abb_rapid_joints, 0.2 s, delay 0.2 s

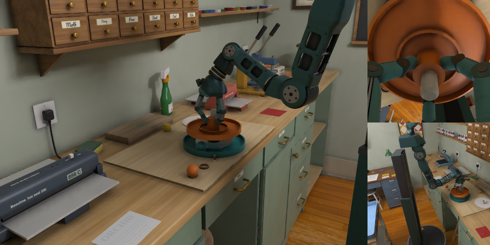R joints -4 9 109 28 -89 139, 461 78 110, 0 0 -100, -62 -78 0, 36, tips 0 -27 151, 22 13 151, -23 13 151. Torso joints 826. Base. Camera -377 886 502, 74 -59 -33, -63 -77 -4
MoveAbsJ [-3.8,9.2,108.7,28.4,-88.6,139.3], vmax, fine, tool0;
g_MoveTo 35.9;
Set_thumb [0.0,-26.5,151.2];
Set_index [22.3,12.9,150.8];
Set_middle [-23.0,13.2,151.2];
Set_torso [825.5];
Set_base [0.0,0.0,0.0];

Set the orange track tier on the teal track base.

MoveAbsJ [-3.7,9.0,107.8,28.5,-87.4,138.7], vmax, fine, tool0;
g_MoveTo 42.8;
Set_thumb [0.0,-30.5,151.5];
Set_index [25.0,14.8,151.4];
Set_middle [-26.7,15.2,151.7];
